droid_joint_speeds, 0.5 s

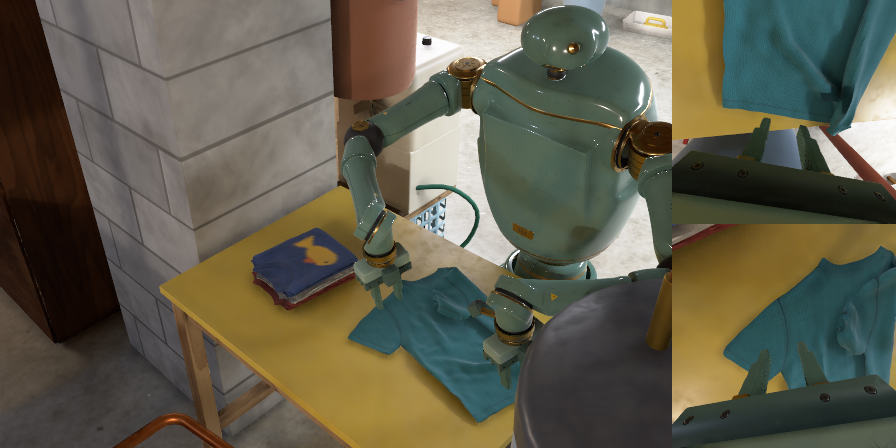R joints 92 14 -89 70 -125 107 127, 555 -55 75, -16 3 -99, -96 24 16, 38. L joints 84 44 -78 88 120 -118 -17, 533 267 74, -16 4 -99, -97 18 16, 38. Torso joints 217. Base. Camera 1382 776 1098, -52 -63 -58, -75 66 -3

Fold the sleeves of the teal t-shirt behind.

[0.01, -0.09, -0.02, -0.30, -0.08, -0.16, -0.13, 0.66, -0.05, -0.15, 0.12, -0.22, -0.28, 0.18, -0.20, 0.66, 0.000, 0.000, 0.000, 0.000]
